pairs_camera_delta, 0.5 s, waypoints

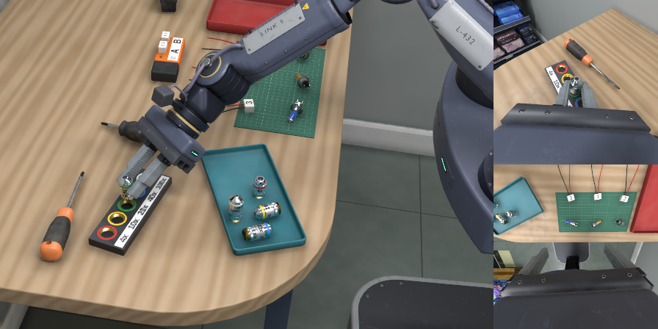R 124 -268 1402, -7 75 66, 6 -66 75, 110. L -184 31 1289, -66 75 6, -59 -57 57, 22. Camera 944, 7 -75 -66

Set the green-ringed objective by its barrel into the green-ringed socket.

R: position x=+0 y=+1 z=+0 rotation rx=+0.1 ry=+0.0 rz=+0.0 | L: position x=+1 y=+3 z=+2 rotation rx=-0.6 ry=-0.8 rz=+0.2 grip=-7
